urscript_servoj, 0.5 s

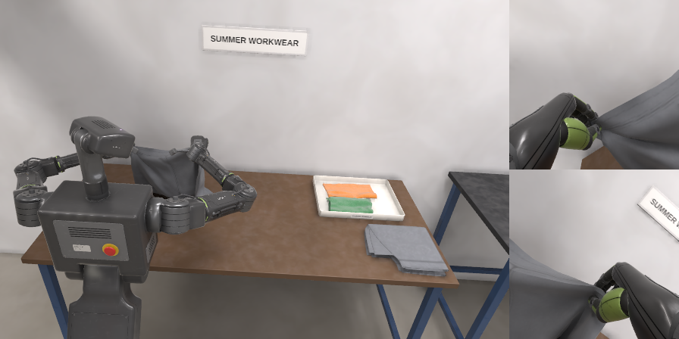R joints 69 42 -63 97 20 -53 56, 674 -179 299, 58 6 -81, 81 9 58, 0, tips 15 46 120, 16 61 125, 3 58 124, -13 54 121, -28 56 109. L joints 78 36 -78 93 15 -58 72, 686 135 283, 57 -3 -82, -82 2 -57, 0, tips 20 -50 120, 22 -60 127, 4 -50 123, -12 -50 121, -27 -52 110. Torso joints 456. Base. Camera -867 -458 1154, 85 0 -52, 3 -100 5
servoj([1.1966, 0.7328, -1.0912, 1.6910, 0.3533, -0.9240, 0.9815]) # right
rq_move(255) # right
set_thumb([0.015, 0.046, 0.120]) # right
set_index([0.016, 0.061, 0.125]) # right
set_middle([0.003, 0.058, 0.124]) # right
set_ring([-0.013, 0.054, 0.121]) # right
set_little([-0.028, 0.056, 0.109]) # right
servoj([1.3634, 0.6200, -1.3676, 1.6185, 0.2675, -1.0084, 1.2633]) # left
rq_move(255) # left
set_thumb([0.020, -0.050, 0.120]) # left
set_index([0.022, -0.060, 0.127]) # left
set_middle([0.004, -0.050, 0.123]) # left
set_ring([-0.012, -0.050, 0.121]) # left
set_little([-0.027, -0.052, 0.110]) # left
set_torso([0.456])
set_base([0.000, 0.000, 0.0000])

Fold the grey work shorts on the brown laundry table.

servoj([1.1960, 0.7308, -1.0920, 1.6935, 0.3548, -0.9351, 0.9828]) # right
set_thumb([0.020, 0.073, 0.104]) # right
set_index([0.019, 0.038, 0.116]) # right
set_middle([0.004, 0.049, 0.120]) # right
set_little([-0.028, 0.057, 0.109]) # right
servoj([1.3612, 0.6255, -1.3662, 1.6228, 0.2744, -1.0087, 1.2619]) # left
set_thumb([0.020, -0.076, 0.103]) # left
set_index([0.020, -0.033, 0.115]) # left
set_middle([0.005, -0.045, 0.120]) # left
set_base([0.000, 0.000, 0.0002])
